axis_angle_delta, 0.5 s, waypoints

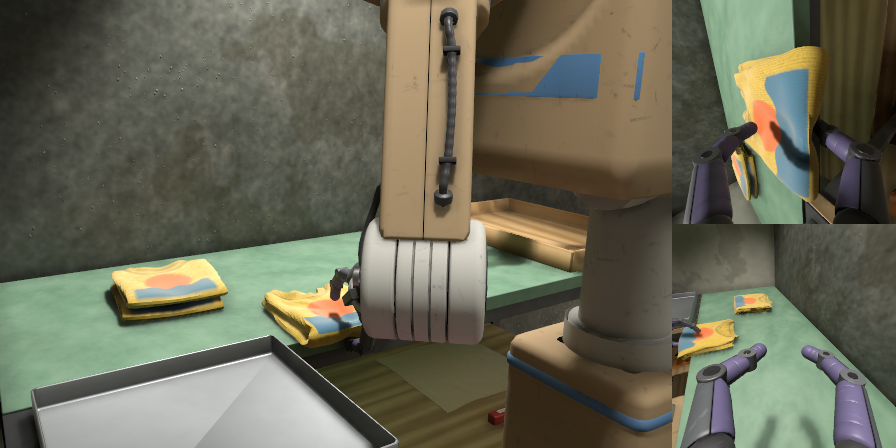R 555 -161 1019, 38 85 -37, 91 -41 1, 40, tips 0 -29 146, 0 28 147. L 339 170 819, 78 -11 -62, -62 3 -78, 63, tips 0 40 146, 0 -39 146. Base. Camera -389 614 1175, 84 -49 -24, -51 -86 1

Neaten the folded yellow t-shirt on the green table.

right position: 0.0 0.0 0.0; gripper: 4.0; thumb: 0.0 -0.1 0.0; index: 0.0 0.1 0.0
left position: 0.3 0.0 1.9; gripper: 6.3; thumb: 0.0 0.0 0.0; index: 0.0 0.0 0.0
base: 0.0 0.0 0.0
